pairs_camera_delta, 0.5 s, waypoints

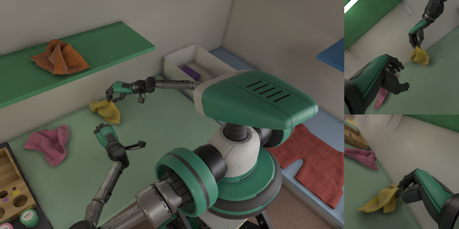R -302 -71 1285, -59 54 60, -81 -44 -39, 1, tips 16 40 123, 21 56 125, 4 56 124, -12 52 122, -27 55 109. L -284 96 1139, -35 18 92, 38 93 -4, 44, tips 15 -17 124, 21 -76 126, 4 -76 126, -13 -76 122, -28 -78 109. Base. Camera 1015, 9 -68 -72

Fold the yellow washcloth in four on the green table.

R: position x=+50 y=-18 z=-31 rotation rx=-1.5 ry=+6.5 rz=+2.9 grip=-1 thumb thumb_x=+1 thumb_y=+12 thumb_z=-5 index index_x=-1 index_y=-8 index_z=-3 middle middle_x=+0 middle_y=-2 middle_z=-1 ring ring_x=+0 ring_y=+0 ring_z=+0 little little_x=+0 little_y=+1 little_z=+0 | L: position x=+0 y=+0 z=+0 grip=+1 thumb thumb_x=+0 thumb_y=+0 thumb_z=+0 index index_x=+0 index_y=+0 index_z=+0 middle middle_x=+0 middle_y=+0 middle_z=+0 ring ring_x=+0 ring_y=+0 ring_z=+0 little little_x=+0 little_y=+0 little_z=+0 | base forward=+0 left=+0 turn_left=+0.0
